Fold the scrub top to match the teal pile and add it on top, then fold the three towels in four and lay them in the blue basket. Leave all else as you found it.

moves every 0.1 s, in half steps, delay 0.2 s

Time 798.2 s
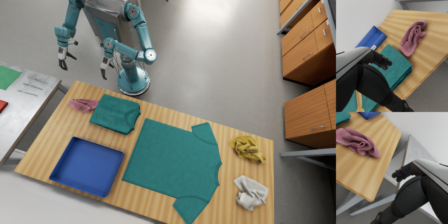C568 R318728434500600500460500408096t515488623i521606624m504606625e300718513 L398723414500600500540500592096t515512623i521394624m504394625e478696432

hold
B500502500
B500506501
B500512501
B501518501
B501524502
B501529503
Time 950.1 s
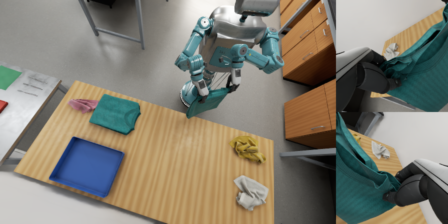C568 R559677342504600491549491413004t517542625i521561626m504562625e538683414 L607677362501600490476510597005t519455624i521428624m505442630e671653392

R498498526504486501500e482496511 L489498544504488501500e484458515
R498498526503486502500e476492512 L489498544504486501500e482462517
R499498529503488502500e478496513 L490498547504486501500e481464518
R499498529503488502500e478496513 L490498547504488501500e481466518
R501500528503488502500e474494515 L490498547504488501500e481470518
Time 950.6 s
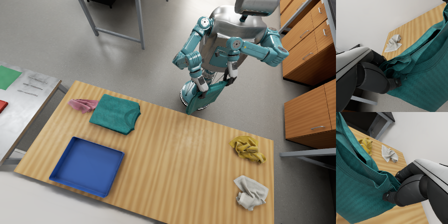C568 R559677349503600495559494420004t517542625i521561626m504562625e534682416 L604677374501600494465506593005t519455624i521428624m505442630e668641396

R501500528502488501500e472490517 L488500546504488501500e479472522
R501498528503488500500e472488517 L488498546504488501500e479474522
R502498531504488501500e472488517 L490498547504488501500e478476519
R502498531503486502500e474488518 L491498546504488501500e479478522
R503498530503486502500e474486518 L490498547504488501500e479474525
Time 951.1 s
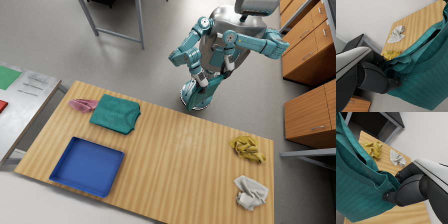C568 R559677357502600497568497427004t517542625i521561626m504562625e527681420 L601676387500600497454503589005t519455624i521428624m505442630e662633401

R506498529504488501500e477486518 L489500544504488501500e479474525
R504498525503492500500e481488516 L493500537502490501500e483480522
R502500517502494501500e486492512 L495498526502492501500e488486516
R503502510502496501500 L498498513e493492510
hold
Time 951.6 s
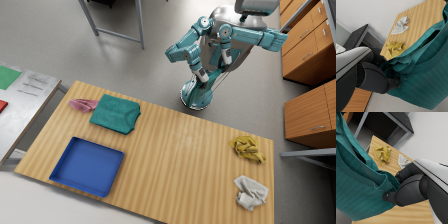C568 R560676365500600500575500434004t517542625i521561626m504562625e520677425 L599676399499600499445500584005t519455624i521428624m505442630e657627408

R500498500 L500500500
hold
hold
hold
hold
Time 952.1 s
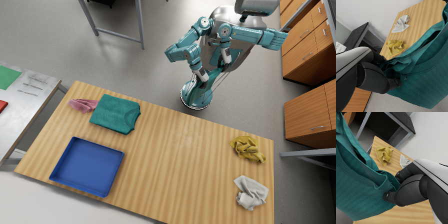C568 R560676366500600500576500435004t517542625i521561626m504562625e519677426 L599676400499600500445500583005t519455624i521428624m505442630e656626409

hold
hold
hold
hold
hold
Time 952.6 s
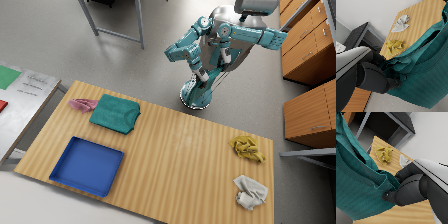C568 R560676366500600501576500435004t517542625i521561626m504562625e519677426 L599676400499600500445499583005t519455624i521428624m505442630e656626409

hold
hold
hold
hold
hold
hold
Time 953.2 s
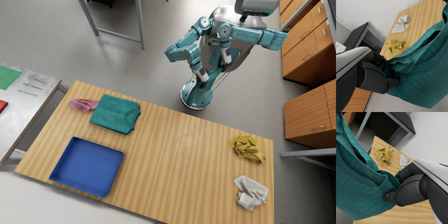C568 R560676366500600501576500435004t517542625i521561626m504562625e519677426 L599676400499600500445499583005t519455624i521428624m505442630e656626409

hold
B500499500
B499495501
B499491503
B499487504
B498482505
